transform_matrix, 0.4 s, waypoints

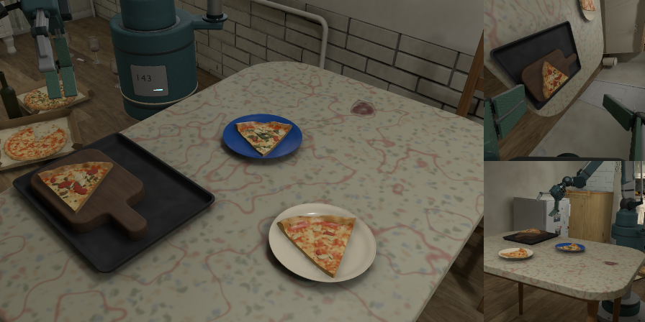R 737 -35 217, 66 23 -72, 68 23 70, 164. Camera 1551 373 652, -80 -3 -60, -4 100 0
matrix: -0.330 0.677 0.658 0.737 0.944 0.234 0.232 -0.035 0.003 0.698 -0.716 0.217; gripper: 0.164

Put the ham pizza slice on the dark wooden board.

done
